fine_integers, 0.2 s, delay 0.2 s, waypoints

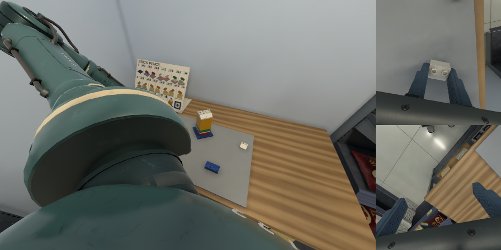R 346 -103 388, 0 0 -100, 0 100 0, 110. L 122 515 69, -1 0 -100, -98 -18 0, 30. Base. Head 60 43. Camera 70 71 574, 36 63 -69, 87 -50 0
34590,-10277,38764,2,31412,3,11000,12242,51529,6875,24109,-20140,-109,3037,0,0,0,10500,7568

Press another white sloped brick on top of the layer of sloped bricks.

34645,-10198,38733,0,31416,4,11000,19427,50965,10757,18680,-25160,-85,0,-6,3,3,10478,7568
